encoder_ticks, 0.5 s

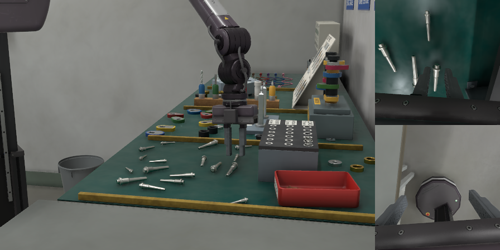R joints -8 1 -2 112 3 -104 24, 404 -215 1004, 0 0 -100, -41 -91 0, 110. L joints 62 83 -101 85 -43 3 38, 377 521 951, 12 -6 -99, 81 58 7, 25. Torso joints 945. Base. Camera 1348 -226 1311, -83 51 -23, 53 85 -1
1956,2059,2021,3324,2079,865,2324,110,2749,2992,897,3015,1558,2080,2477,25,945,0,0,2048

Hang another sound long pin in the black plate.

1955,2059,2021,3320,2079,868,2324,110,2766,2963,835,2987,1605,2086,2498,25,947,0,0,2048
